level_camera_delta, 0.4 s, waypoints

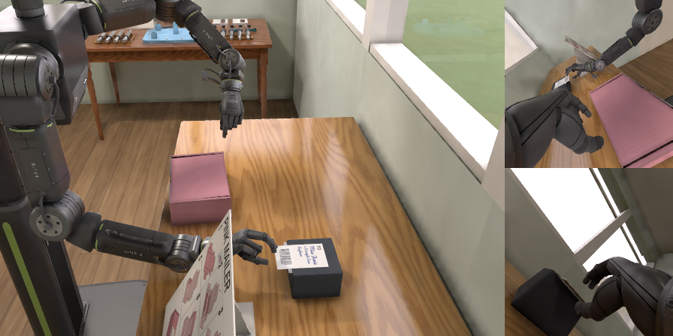R 29 704 756, 89 40 -21, 42 -91 3, 31, tips 13 17 104, 20 61 105, 5 61 105, -8 34 55, -18 33 50. L -91 604 1176, -20 98 -5, -20 1 98, 23, tips 13 -14 104, 13 -64 105, 5 -37 62, -8 -33 56, -18 -33 50. Base. Camera 1567, 0 53 85, 100 1 0

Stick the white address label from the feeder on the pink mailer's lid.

R526504501500500500499t500500500i500499500m500500500r500500500l500500500 L500500500500500500501t500500500i500500499m500500500r500500500l500500500 B500500500
